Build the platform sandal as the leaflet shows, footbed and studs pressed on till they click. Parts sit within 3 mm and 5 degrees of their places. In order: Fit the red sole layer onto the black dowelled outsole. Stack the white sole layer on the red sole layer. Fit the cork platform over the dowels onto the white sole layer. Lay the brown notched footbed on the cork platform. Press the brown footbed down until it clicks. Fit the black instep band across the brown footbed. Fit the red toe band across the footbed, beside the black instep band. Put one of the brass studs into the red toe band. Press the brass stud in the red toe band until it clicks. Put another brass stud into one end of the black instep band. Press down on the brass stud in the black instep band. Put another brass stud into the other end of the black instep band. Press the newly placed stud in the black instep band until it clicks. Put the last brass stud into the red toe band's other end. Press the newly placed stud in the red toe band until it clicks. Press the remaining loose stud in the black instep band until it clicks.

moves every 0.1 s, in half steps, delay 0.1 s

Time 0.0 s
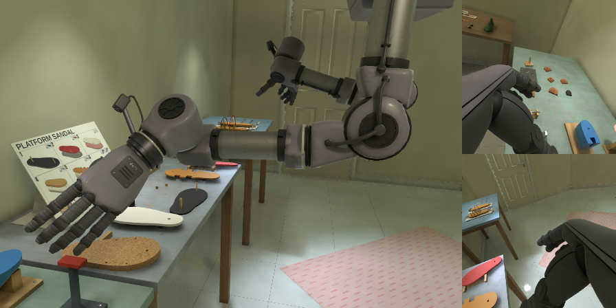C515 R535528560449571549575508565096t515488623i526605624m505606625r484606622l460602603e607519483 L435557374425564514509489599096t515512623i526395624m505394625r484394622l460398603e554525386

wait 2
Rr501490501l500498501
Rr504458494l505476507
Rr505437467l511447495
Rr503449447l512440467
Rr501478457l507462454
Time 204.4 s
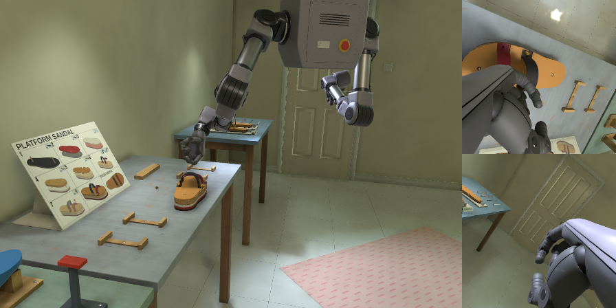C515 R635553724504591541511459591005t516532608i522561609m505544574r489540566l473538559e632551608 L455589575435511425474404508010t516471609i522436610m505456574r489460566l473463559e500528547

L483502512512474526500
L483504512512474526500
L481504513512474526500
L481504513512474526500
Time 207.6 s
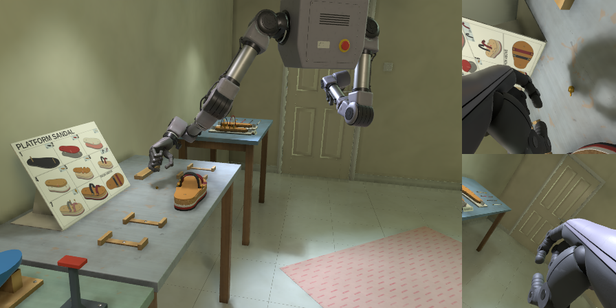C515 R635553724504591541511459591005t516532608i522561609m505544574r489540566l473538559e632551608 L433611594530562428595484526010t516471609i522436610m505456574r489460566l473463559e488541578

L488520505510476529500
L489520507511476527500
L488520505511476527500
L489520504510476529500
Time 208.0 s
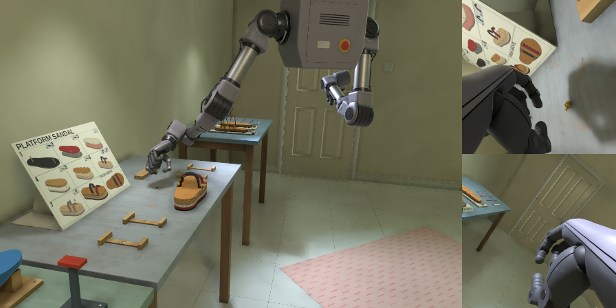C515 R635553724504591541511459591005t516532608i522561609m505544574r489540566l473538559e632551608 L430615596528574439591500542010t516471609i522436610m505456574r489460566l473463559e489543582

L489520504510476529500
L492524504511476527500
L494526501511480525500
L499532492506486518500
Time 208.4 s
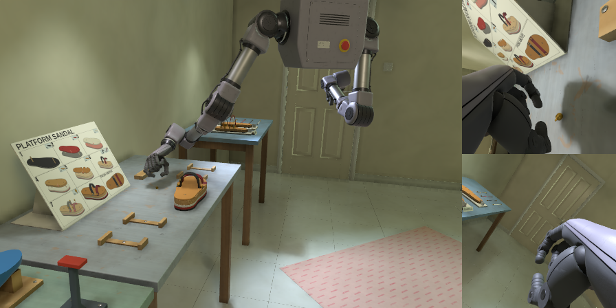C515 R635553724504591541511459591005t516532608i522561609m505544574r489540566l473538559e632551608 L428620597522583449580514558010t516471609i522436610m505456574r489460566l473463559e490544586

L501534486502492510500
L503524490502496504500
hold
L500500500
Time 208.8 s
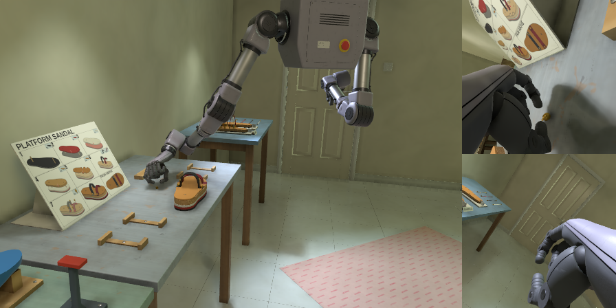C515 R635553724504591541511459591005t516532608i522561609m505544574r489540566l473538559e632551608 L428627595518587454574519564010t516471609i522436610m505456574r489460566l473463559e491546589

hold
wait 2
L498498499
hold
hold
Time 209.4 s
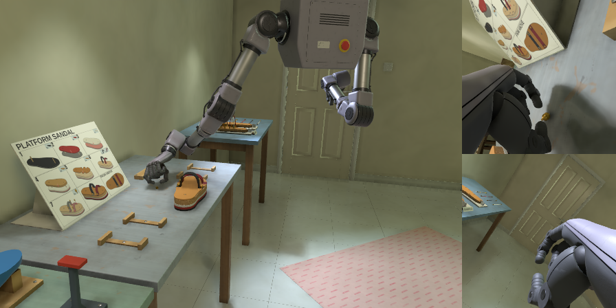C515 R635553724504591541511459591005t516532608i522561609m505544574r489540566l473538559e632551608 L427627595518587454574519564010t516471609i522436610m505456574r489460566l473463559e492546589

hold
L499506494
L499512486
L499514486498502499500
L502514488
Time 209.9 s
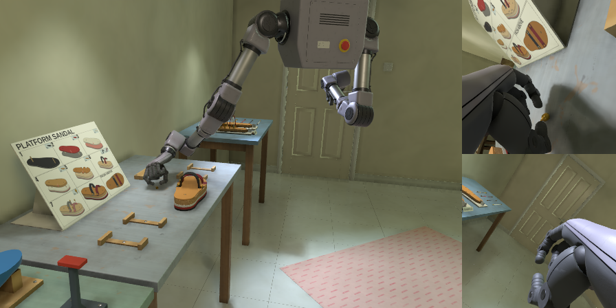C515 R635553724504591541511459591005t516532608i522561609m505544574r489540566l473538559e632551608 L427628594518587454574519564010t516471609i522436610m505456574r489460566l473463559e492546589

L502514491
L502512491
L501506496
hold
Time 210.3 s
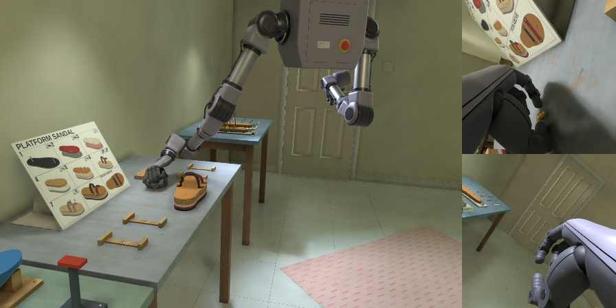C515 R635553724504591541511459591005t516532608i522561609m505544574r489540566l473538559e632551608 L427630592518586453575519563010t515471609i522436610m505456574r489460566l473463559e492546590

Lt501496500i500502500
Lt501493500i500505500
hold
L501502498t500497500i499505500
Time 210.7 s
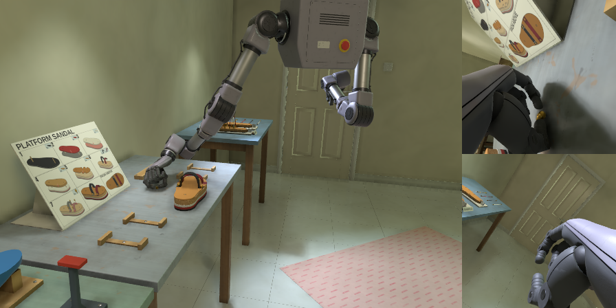C515 R635553724504591541511459591005t516532608i522561609m505544574r489540566l473538559e632551608 L427631592518586453575519563004t515467608i522439610m505456574r489460566l473463559e492546590

Lt500499500i500505500
Lt500499500i500505500
Lt500503500i500501499
Lt501500499i500502498m500500499r500500499
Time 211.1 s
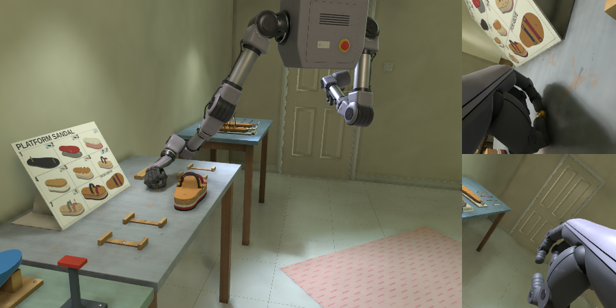C515 R635553724504591541511459591005t516532608i522561609m505544574r489540566l473538559e632551608 L427631592518586453575519563000t515465608i522444610m505456574r489460566l473463559e492546590

Lt501496498i500504497m500500497r500500497l500500497
hold
Li500504499m500500497r500500497
L500494500m500500497r500500497l500500498
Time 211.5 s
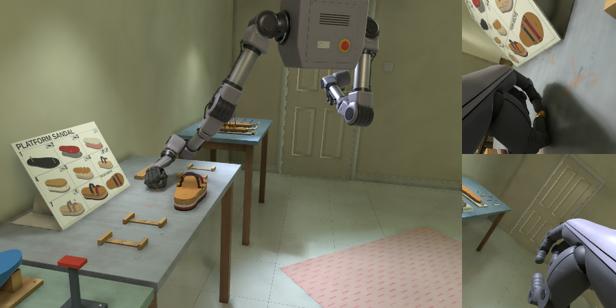C515 R635553724504591541511459591005t516532608i522561609m505544574r489540566l473538559e632551608 L428631592518586453575519563000t516465607i522445609m505456572r489460563l473463557e492546590

L500484500t501496499m500500497l500500498
L500472500i500504498m500500497r500500497l500500498
L498466499t501495498i500505498m500500497l500500498
L498466499m500500497r500499497l500499498
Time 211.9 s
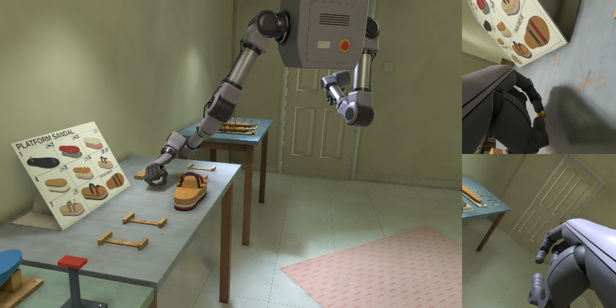C515 R635553724504591541511459591005t516532608i522561609m505544574r489540566l473538559e632551608 L428627592518586453575519563000t516464608i522445609m505456568r489460560l473463555e492545587

L500472500
L499484502m500500497r500499498l500499498
L500496500t501497499i500503498m500499498r500499499l500499499
Li500502499m500499500r500499500l500499500
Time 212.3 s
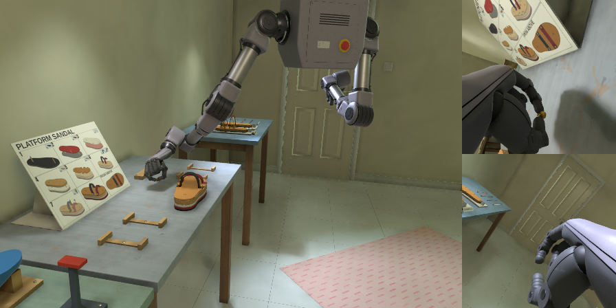C515 R635553724504591541511459591005t516532608i522561609m505544574r489540566l473538559e632551608 L427622592518586453575519563000t515464608i522445610m505456564r488459557l473461552e490543582

Lm500500502r500500502l500500501
Lt500498499m500501503l500500502
L503496500497504495500r500501502
L506490499493510489500
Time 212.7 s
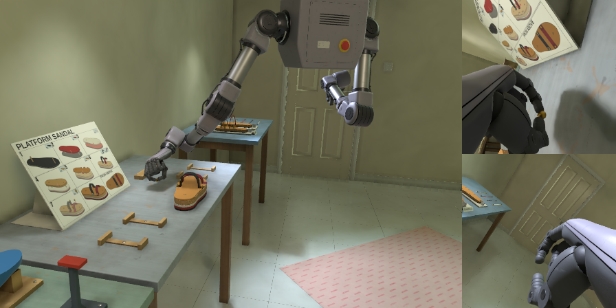C515 R635553724504591541511459591005t516532608i522561609m505544574r489540566l473538559e632551608 L428622592518586453575519563000t515465608i522445610m505456566r488459559l473461553e490543582

L507486498491518482500
L509482495491522477500
L511480493488524474500
L511480496488524474500
